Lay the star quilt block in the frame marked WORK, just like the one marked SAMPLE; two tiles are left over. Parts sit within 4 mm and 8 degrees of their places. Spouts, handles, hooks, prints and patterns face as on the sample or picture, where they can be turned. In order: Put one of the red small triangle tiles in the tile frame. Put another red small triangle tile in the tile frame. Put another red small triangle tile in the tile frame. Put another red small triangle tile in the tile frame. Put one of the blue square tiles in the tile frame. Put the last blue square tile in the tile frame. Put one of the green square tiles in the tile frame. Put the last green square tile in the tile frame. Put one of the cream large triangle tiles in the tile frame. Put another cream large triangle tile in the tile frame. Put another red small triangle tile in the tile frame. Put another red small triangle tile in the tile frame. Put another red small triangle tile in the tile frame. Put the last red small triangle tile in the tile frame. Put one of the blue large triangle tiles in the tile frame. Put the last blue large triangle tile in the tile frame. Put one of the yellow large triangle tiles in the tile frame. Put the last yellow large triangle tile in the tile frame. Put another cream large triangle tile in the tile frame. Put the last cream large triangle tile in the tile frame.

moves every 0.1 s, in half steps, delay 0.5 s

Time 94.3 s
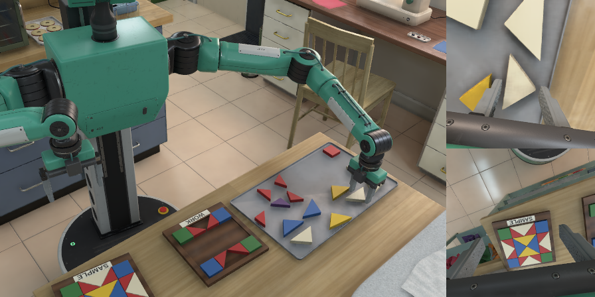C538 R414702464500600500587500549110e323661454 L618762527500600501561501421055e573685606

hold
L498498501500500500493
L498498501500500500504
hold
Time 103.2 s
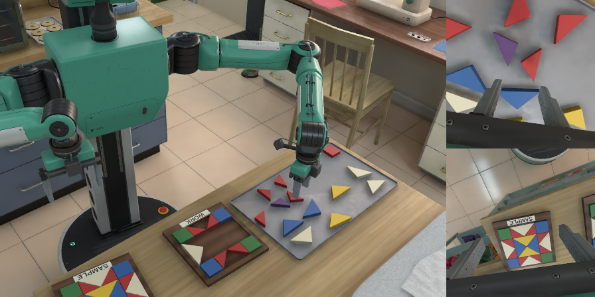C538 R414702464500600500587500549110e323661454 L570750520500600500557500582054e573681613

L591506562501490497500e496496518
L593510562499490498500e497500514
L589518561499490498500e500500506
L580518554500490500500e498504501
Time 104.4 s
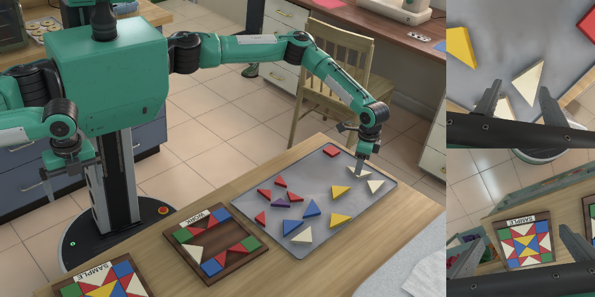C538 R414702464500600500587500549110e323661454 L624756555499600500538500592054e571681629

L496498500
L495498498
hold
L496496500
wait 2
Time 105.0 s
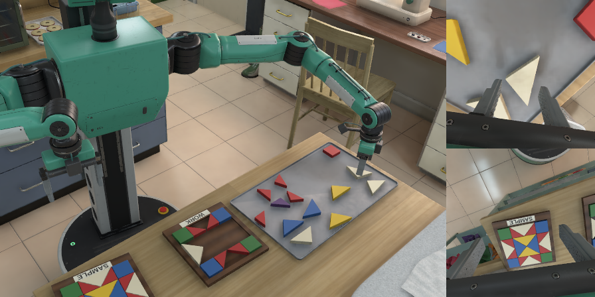C538 R414702464500600500587500549110e323661454 L625757556500600500538500593054e571681629

L498506501
L498516501
L498522501
L498522501
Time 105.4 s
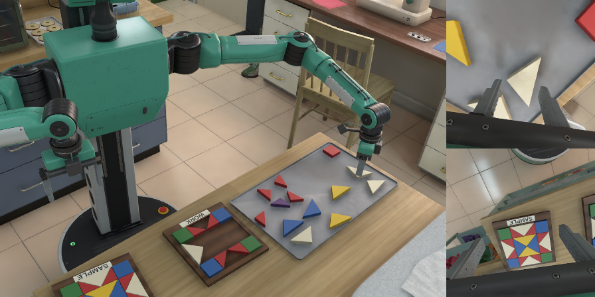C538 R414702464500600500587500549110e323661454 L625757555500600500538500593054e571681629

L498514501
hold
hold
L497496499500500500484
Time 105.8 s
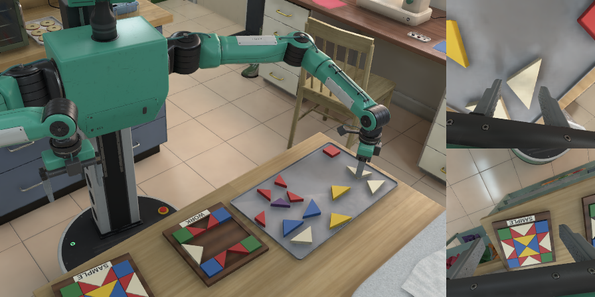C538 R414702464500600500587500549110e323661454 L625760556500600500538500593054e571681629

hold
hold
hold
L496498501
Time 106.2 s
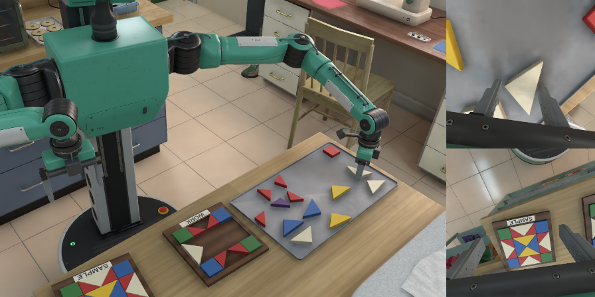C538 R414702464500600500587500549110e323661454 L625763556500600500538500593054e571682628

L496498501500500500493
L498498501500500500504
L498498501
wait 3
L498488501
L496476501
L490462497
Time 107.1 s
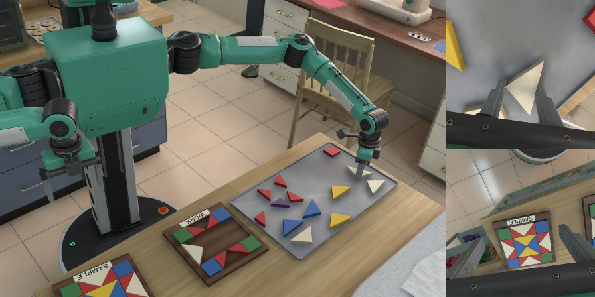C538 R414702464500600500587500549110e323661454 L625762555500600500538500593043e571682628

L477454489499502498500
L460454478500506500500
L443460466500508500500
L423470454500510500500
L409474444500512500500
L401482440500514500500e506494481
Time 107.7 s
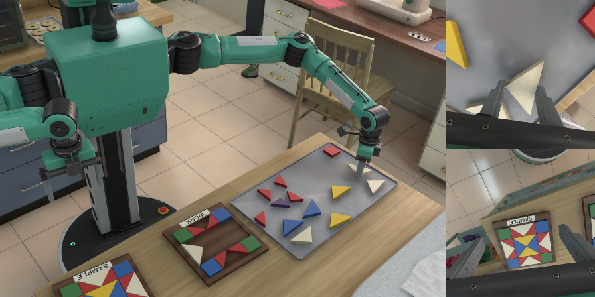C538 R414702464500600500587500549110e323661454 L624759555500600500538500593043e571682629

L399492439500516500500
L401498440499514503500
L402498442499514503500
L402498442500514500500
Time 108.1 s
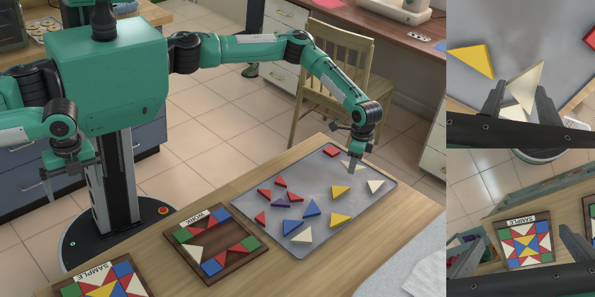C538 R414702464500600500587500549110e323661454 L613751548500600500542500591043e570680630

L401498440500514500500
L401498440500514500500e508502440
L401498440500514500500e506502436
L401496440500514500500e505500432
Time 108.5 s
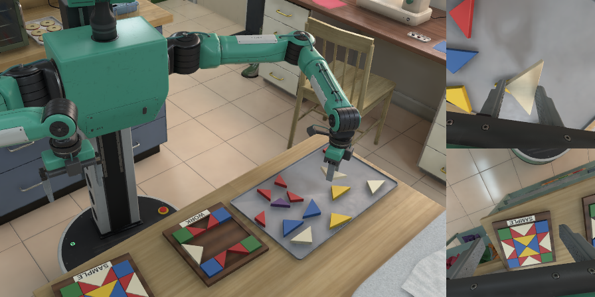C538 R414702464500600500587500549110e323661454 L593749536500600500552500586043e571680626

L401498440498514501500
L403496440498514501500
L402498442501514502500
L402500442500514500500e492508414
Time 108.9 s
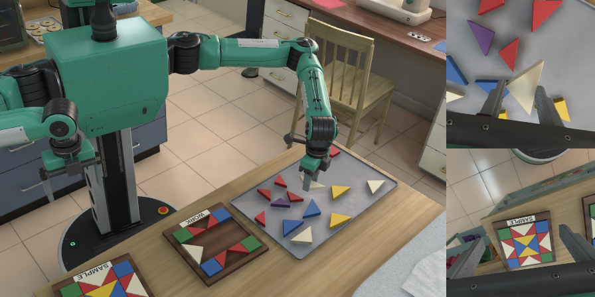C538 R414702464500600500587500549110e323661454 L573749524500600500560500580043e573681616

L401506440500514500500e487504407
L404510442500514500500
L404514442500514500500
L416520450498512501500
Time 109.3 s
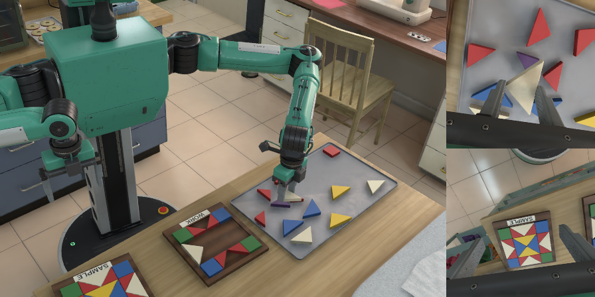C538 R414702464500600500587500549110e323661454 L553749511500600500568500574043e573682601

L432522461498510501500
L454518474
L471514485500504500500
L487508494
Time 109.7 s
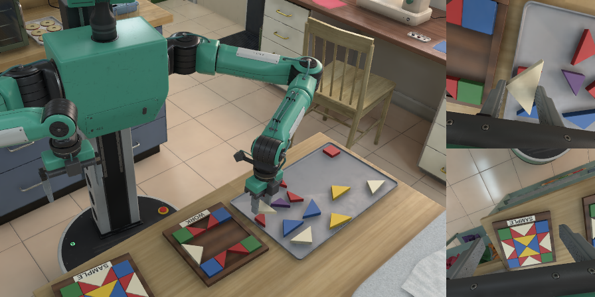C538 R414702464500600500587500549110e323661454 L533750498500600500575500566043e571683583

hold
hold
L501498502
hold
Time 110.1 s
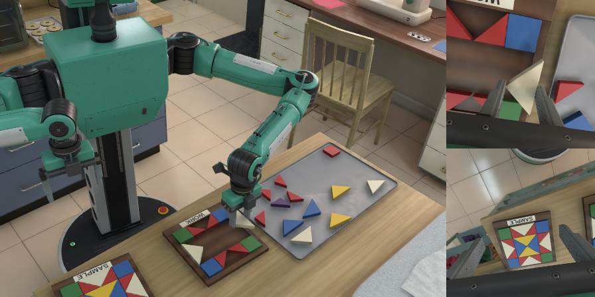C538 R414702464500600500587500549110e323661454 L518755490500600500579500561043e566687569

hold
hold
hold
L501500504
hold
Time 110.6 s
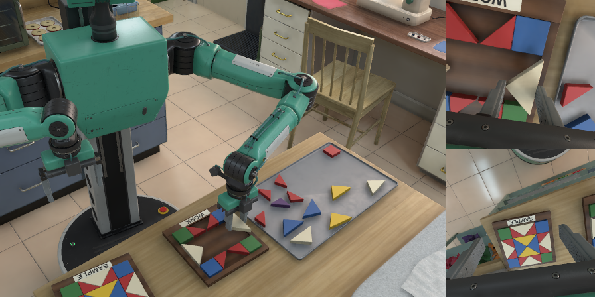C538 R414702464500600500587500549110e323661455 L516756489500600500580500560043e565688567

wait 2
L501504502
L501510502
L499516503e499500498
L499518503e499500498
L499514503e496508495
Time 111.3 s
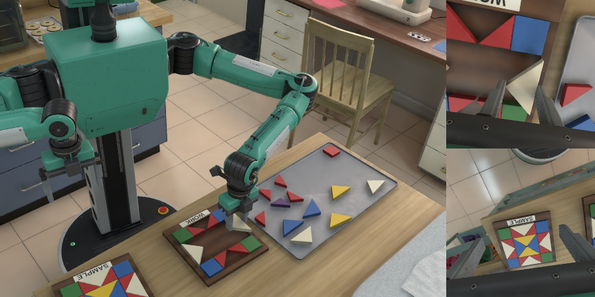C538 R414702464500600500587500549110e323661455 L517756489500600500580500560043e565688567

L499510503e497512497
L501506502e500504500
L501504502
L501502502
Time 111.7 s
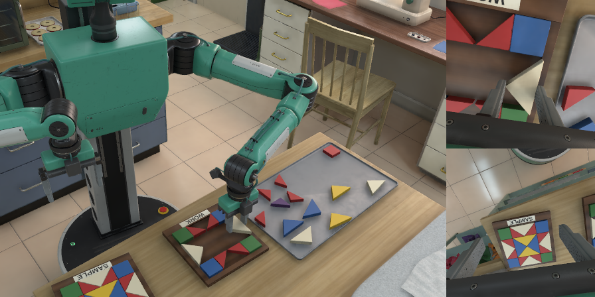C538 R414702464500600500587500549110e323661454 L517759489500600500580500560043e565688567

L501502502500500500510
L501500502500500500505
hold
hold
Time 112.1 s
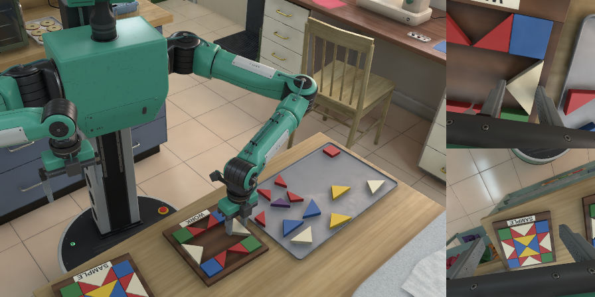C538 R414702464500600500587500549110e323661454 L517761489500600500580500560043e565689567

hold
hold
L499490503
L501480502
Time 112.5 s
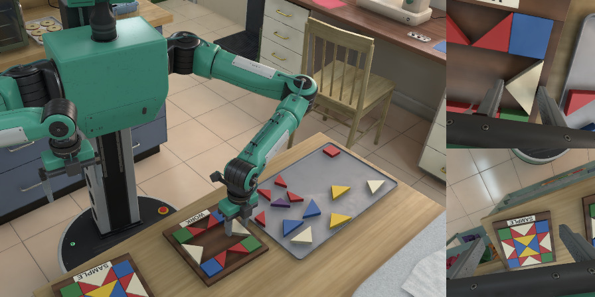C538 R414702464500600500587500549110e323661454 L517762489500600500580500560048e565689567

L507468506
L516460513500498500500
L531460525500494500500
L543466535500492500488
L560472548500488500500
L573478558500486500500e523486579
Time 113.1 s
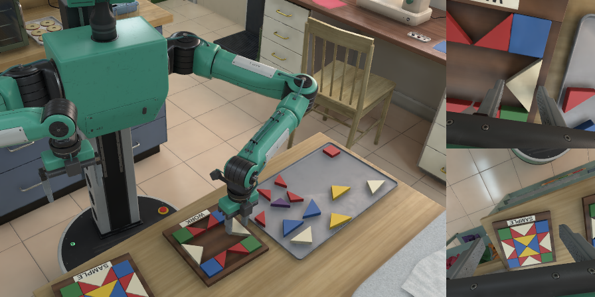C538 R414702464500600500587500549110e323661454 L517759489500600500580500560048e565689567

L580486562500486500500e520484584
L580494560500486500500
L577502559500486500500
L578510561500486500500
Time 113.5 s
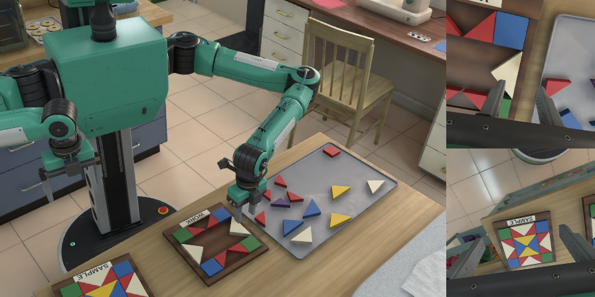C538 R414702464500600500587500549110e323661454 L524752495500600500577500564037e568685574

L580514560500486500500
L577516559500486500500
L565520550500486500500
L554520542500490500500e498496541
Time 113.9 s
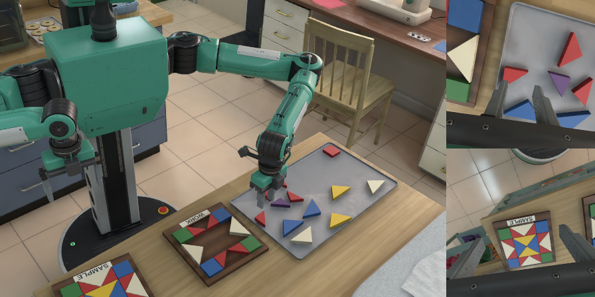C538 R414702464500600500587500549110e323661454 L541750507500600500570500571036e572682592

L536520529500494500500
L521516518501496497500
L509508507
hold
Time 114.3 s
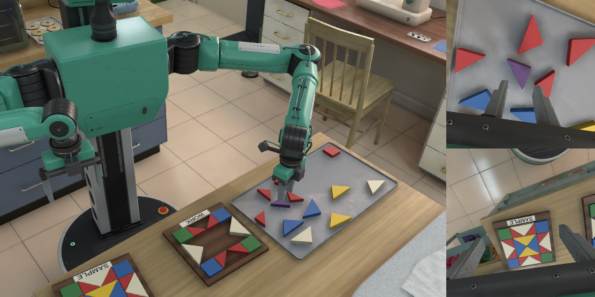C538 R414702464500600500587500549110e323661454 L557753519499600500562501578036e573683608

L499498503
hold
hold
hold
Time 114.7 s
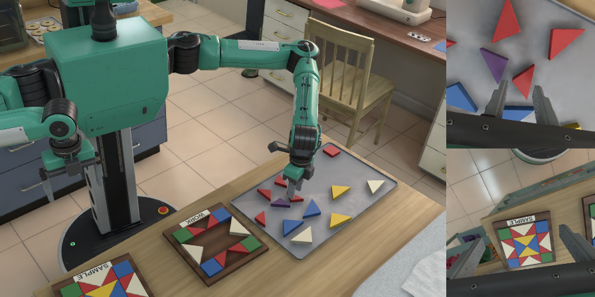C538 R414702464500600500587500549110e323661454 L564757524500600500559500581036e573683615

L497498499
hold
L496498500
hold
L498498501
hold
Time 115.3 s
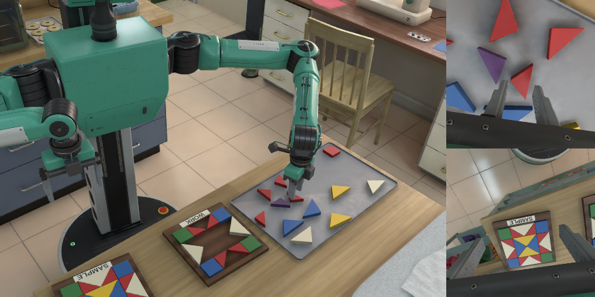C538 R414702464500600500587500549110e323661454 L565757524500600500559500581036e573683615

L498502501
L499512503498498501500
L499518503
L499520503500498500500
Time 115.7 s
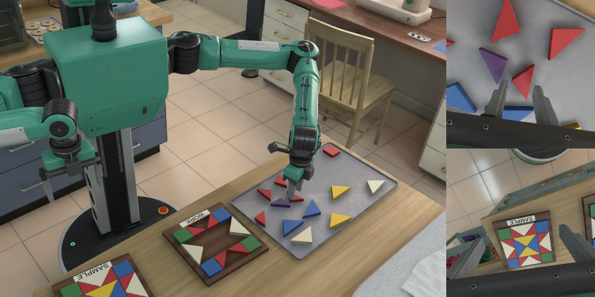C538 R414702464500600500587500549110e323661454 L564757524500600500559500581036e573683615

L498516501
hold
L500502500
hold
L498498501500500500488
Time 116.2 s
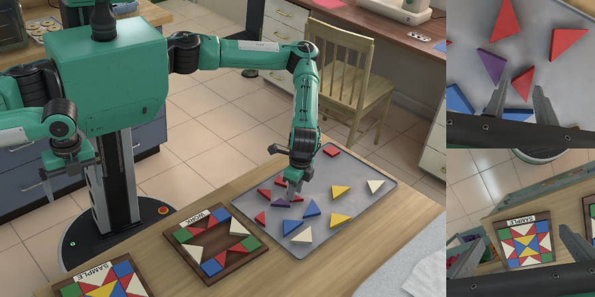C538 R414702464500600500587500549110e323661454 L564760524500600499558501581036e573684615

hold
hold
hold
L499498503500500500493
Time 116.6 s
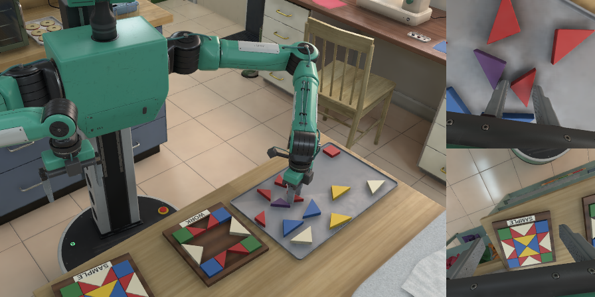C538 R414702464500600500587500549110e323661454 L564762524500600500558500582036e573684615

L499498503500500500504
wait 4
L498488501
L497476499
L492464495500498500500
L484456487500496500500
L469456473500492500500
